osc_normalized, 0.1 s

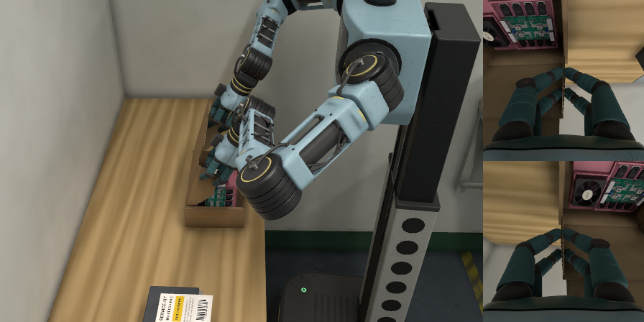R 433 -92 170, 50 7 -87, -16 99 -1, 0, tips 19 -9 130, 19 5 130, -19 6 131, -19 -8 131. L 410 131 171, 50 4 -86, -5 100 2, 0, tips 19 7 130, 19 -6 130, -19 -7 131, -19 6 131. Base. Camera 207 1138 1045, 10 -77 -63, -99 -12 0

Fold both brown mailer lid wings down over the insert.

[-0.045, -0.001, -0.044, 0.022, -0.139, -0.005, 1.00, 0.000, 0.000, 0.000, 0.000, 0.000, 0.000, 0.000, 0.000, 0.000, 0.000, 0.000, 0.000, -0.045, -0.008, -0.044, 0.013, -0.127, 0.018, 1.00, 0.000, 0.000, 0.000, 0.000, 0.000, 0.000, 0.000, 0.000, 0.000, 0.000, 0.000, 0.000, 0.000, 0.000, 0.000]
